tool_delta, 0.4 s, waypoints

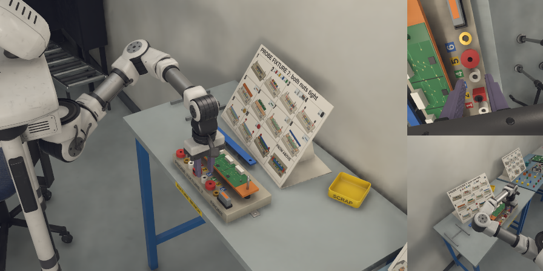R 2 1015 1155, 0 100 0, -85 0 -52, 32. Base. Camera 1097, 0 61 79, 100 0 0

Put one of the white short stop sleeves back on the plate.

R500500530500500500500
